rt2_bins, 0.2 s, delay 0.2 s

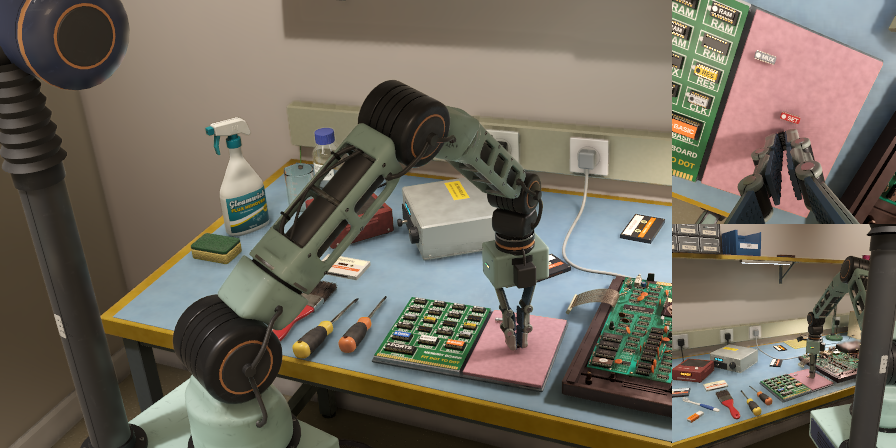R 590 -82 863, 0 0 -100, 79 -62 0, 7. Base. Camera -585 -769 1815, 65 60 -46, 63 -77 -10

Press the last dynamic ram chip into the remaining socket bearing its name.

0 129 128 129 126 129 54 255 128 128 128
